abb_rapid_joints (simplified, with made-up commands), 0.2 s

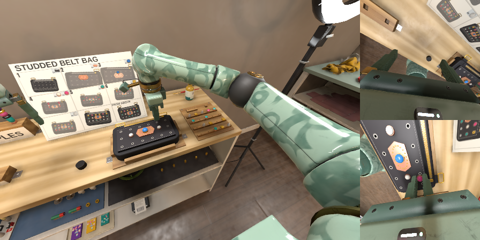R joints 96 18 -76 78 126 -125 12, 573 -81 936, 0 1 -100, 100 0 0, 14. L joints 104 47 -73 84 143 -140 112, 563 309 1020, 0 0 -100, 35 -94 0, 110. Torso joints 243. Base. Camera 184 -30 1280, 67 -27 -70, -37 -93 0
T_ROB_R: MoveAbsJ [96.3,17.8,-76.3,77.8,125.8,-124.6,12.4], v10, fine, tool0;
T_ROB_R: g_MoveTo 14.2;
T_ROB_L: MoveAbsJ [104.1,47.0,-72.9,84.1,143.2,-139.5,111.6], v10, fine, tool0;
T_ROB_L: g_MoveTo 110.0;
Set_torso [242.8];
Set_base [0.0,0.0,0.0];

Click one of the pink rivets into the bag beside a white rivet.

T_ROB_R: MoveAbsJ [96.2,17.7,-76.3,77.8,125.7,-124.5,12.4], v10, fine, tool0;
T_ROB_R: g_MoveTo 7.5;
Set_base [0.0,0.1,0.0];
